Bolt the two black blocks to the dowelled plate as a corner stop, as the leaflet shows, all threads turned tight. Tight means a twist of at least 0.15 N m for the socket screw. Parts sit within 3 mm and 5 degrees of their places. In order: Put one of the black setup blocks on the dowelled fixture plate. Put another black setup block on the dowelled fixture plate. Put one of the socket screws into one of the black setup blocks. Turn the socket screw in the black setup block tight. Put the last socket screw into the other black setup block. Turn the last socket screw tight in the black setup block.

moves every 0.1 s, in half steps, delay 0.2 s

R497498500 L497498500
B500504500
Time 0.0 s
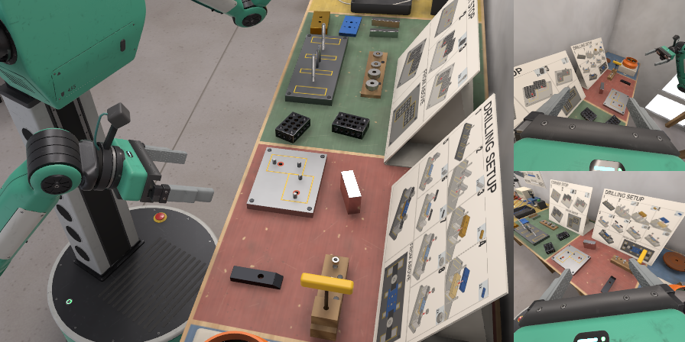C544 R471657408581549533545485412110e361695391 L538639543512533407401498486110e483696622

B499515500
B498530500
B497544500
B497554500
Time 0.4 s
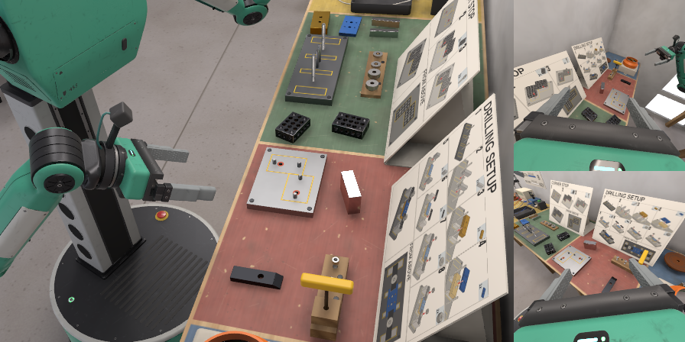C544 R473657412581549533545485412110e364695396 L540639547512534407401498486110e486695627

B497558500
B497558499
B497553499
B497545500
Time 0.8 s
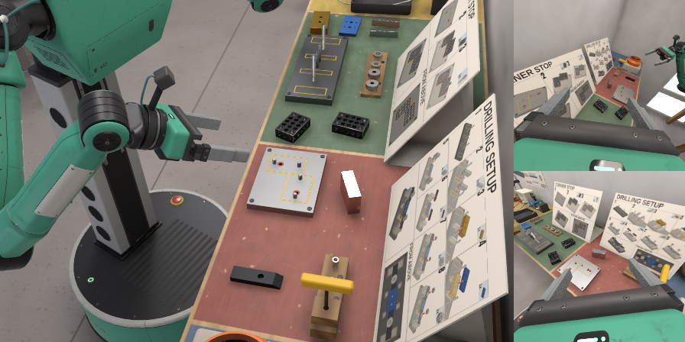C544 R487657434580550533545485412110e377695416 L555639569512533407401498486110e499695647

B498532501
B499518500
hold
hold
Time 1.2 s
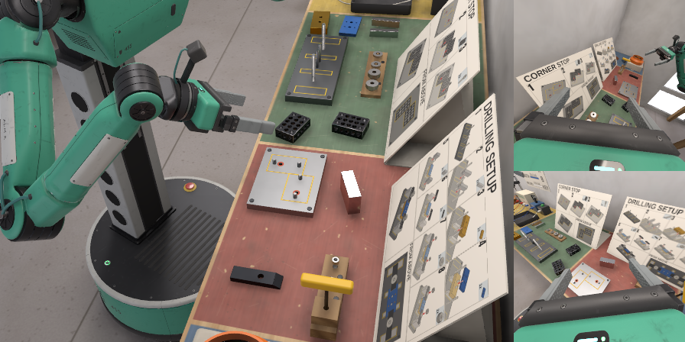C544 R495656446580550532545485412110e384695429 L563639581512533406401498486110e507695659

hold
hold
hold
hold
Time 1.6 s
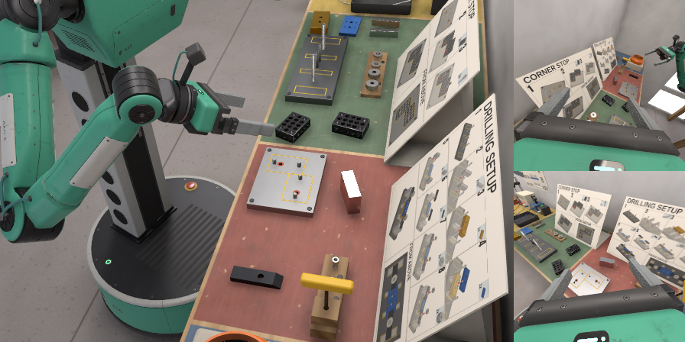C544 R494657445581549533545485412110e385695429 L562639580512534407401498486110e507695659

hold
hold
hold
hold
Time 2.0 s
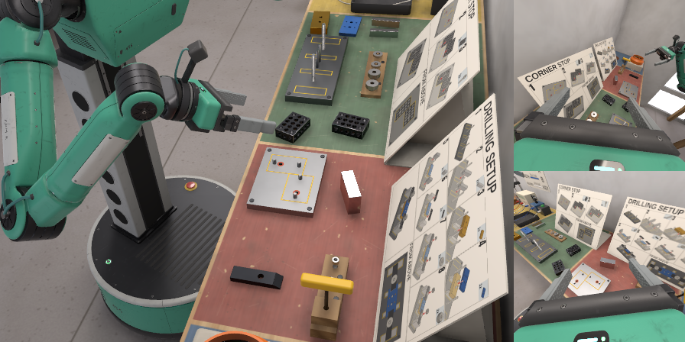C544 R495657446581550533545485412110e385695429 L562639580512534407401498486110e507695659

R499504512502504504488
R503514524503508510500
R507524542506516516500
R511534557508522523500
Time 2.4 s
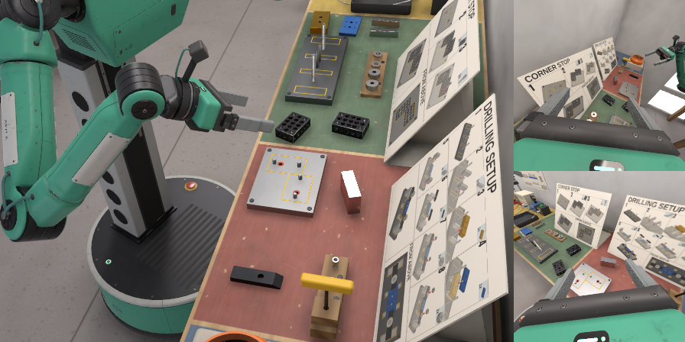C544 R495658448580552531543487411098e386695429 L562639580512534407401498486110e507695659

R512538565510526524500
R513538568510526524500
R513538568510528524500
R511538567507528525500
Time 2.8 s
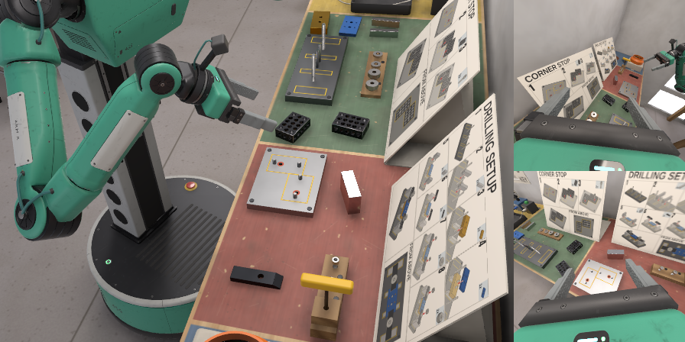C544 R498667461574564521528499404098e394697431 L562639580512534407401498486110e507695659

R511538567507530525500e573516535
R511538567507530522500e569504527
R510538569507530522500e563484508
R510538569505530521500e563470498
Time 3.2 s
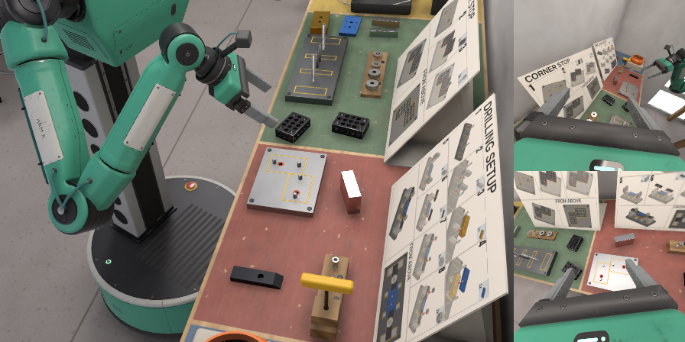C544 R501676475565576509505507400098e409699437 L562639580512534407401498486110e507695659

R511538567506532519500e568468501
R511538567504532518500e571466507
R510538569504532518500e576466514
R509538570503532517500e577466523
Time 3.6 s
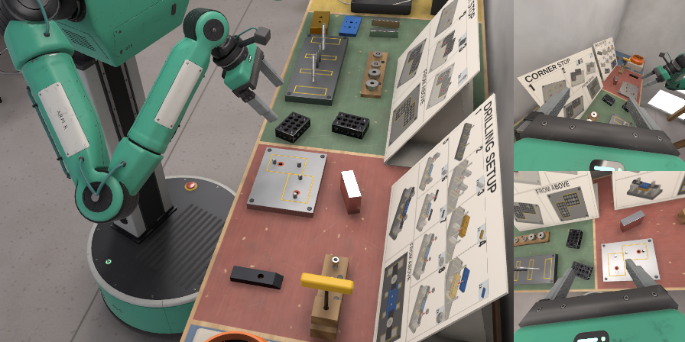C544 R504685490553585497480508402098e423692438 L562639580512534407401498486110e507696659

R510538569501534516500e578466528
R509538567501534516500e576464534
R511548564501532516500e570462533
R511556557498530513500e562460527
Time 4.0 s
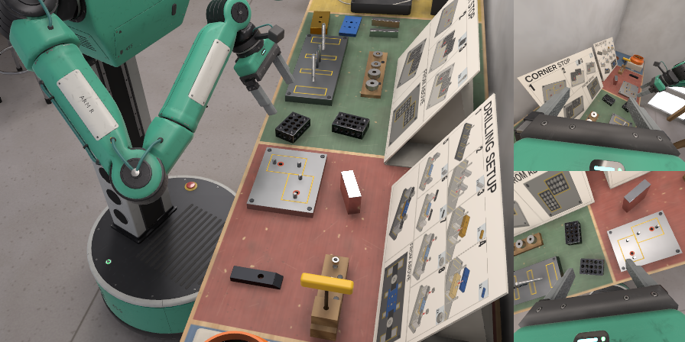C544 R506694504540590485455505411098e439685444 L562639580512534407401498486110e507695659

R509554536499520509500e541466512
R506546516500510503500e518474498
R503534502e504482491
R501522498502500501500e501486491
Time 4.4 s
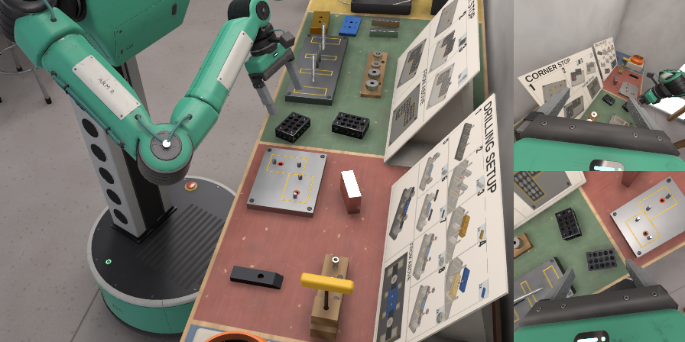C544 R509705512531592477441500419098e448678447 L563639580512533407401498486110e507695659

R498514499e501486491
R500510500e504484491
R500504500e506482492
R498502499e505482493
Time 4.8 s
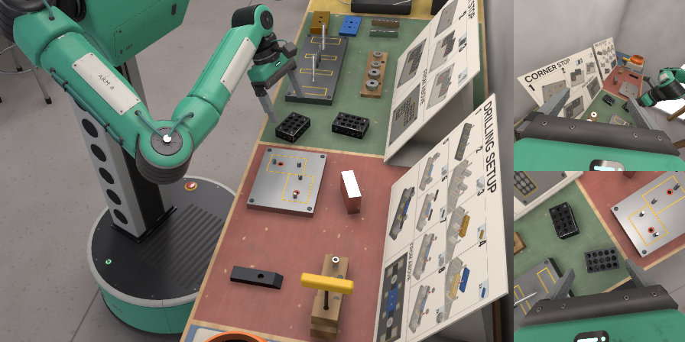C544 R509709512530593478441500419098e449674445 L562639580512533407401498486110e507695659

Re503488495
hold
hold
R497498500
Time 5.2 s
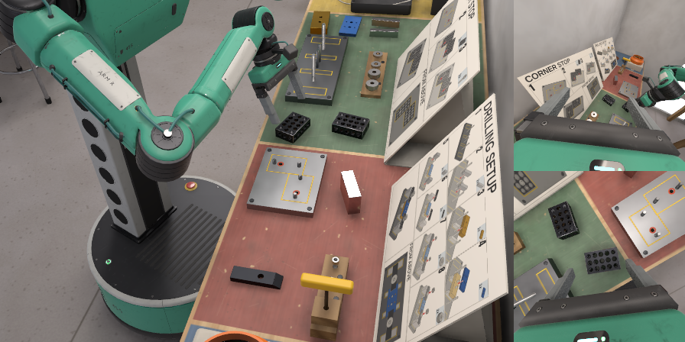C544 R509710512530593478441500419098e450672444 L562639580512533407401498486110e507696659

hold
hold
R496498499
R494496501
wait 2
